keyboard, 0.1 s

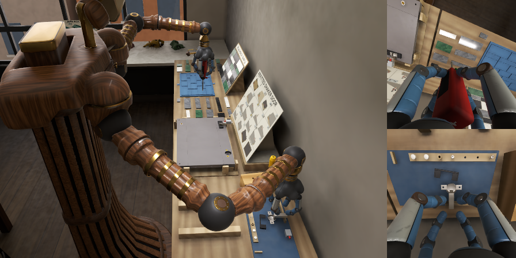R 370 1011 864, 0 100 0, 70 0 71, 42, tips 0 -31 179, 31 0 179, 0 31 179, -30 0 179. L 59 816 1816, -2 100 0, -92 -2 38, 35, tips 0 29 176, 27 -2 176, -1 -25 176, -27 1 176. Base. Camera 1097, 0 57 82, 100 1 0

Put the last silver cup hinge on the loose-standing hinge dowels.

R> a1 f5 L> x15
